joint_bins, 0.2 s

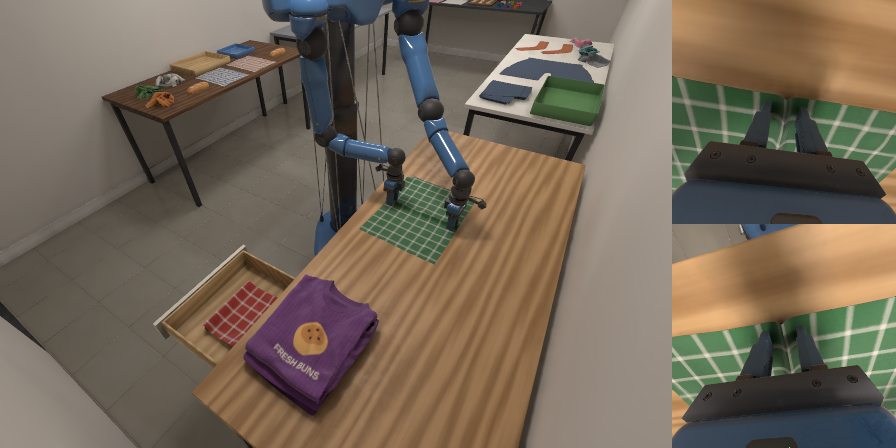R joints -36 -1 92 0 -91 10, 364 -10 814, 1 0 -100, -43 90 0, 35. L joints -11 40 31 0 -70 -143, 618 110 814, 1 0 -100, 43 -90 0, 35. Torso joints 767. Base. Camera 1310 -771 1798, -65 33 -68, 48 88 -4

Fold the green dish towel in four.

128 128 128 128 128 128 93 128 127 130 128 126 128 94 128 128 128 128
